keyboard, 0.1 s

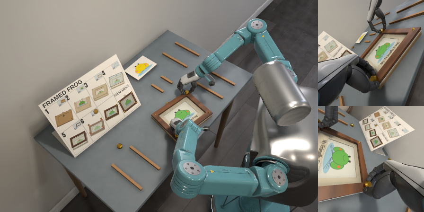R 136 1185 979, 1 100 1, -100 1 4, 17, tips 15 31 124, 24 63 125, 6 64 125. L 77 1185 719, 0 100 -1, 47 -1 -88, 18, tips 16 -29 125, 24 -62 125, 6 -64 125. Base. Camera 1234, -1 80 60, 100 1 0

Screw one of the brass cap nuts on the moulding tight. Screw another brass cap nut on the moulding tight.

R> e6 x15 thumb 0 -2 1 index 0 1 1 L> a1 e6 x15 thumb 0 -2 -1 index -1 2 0 middle 0 2 -1
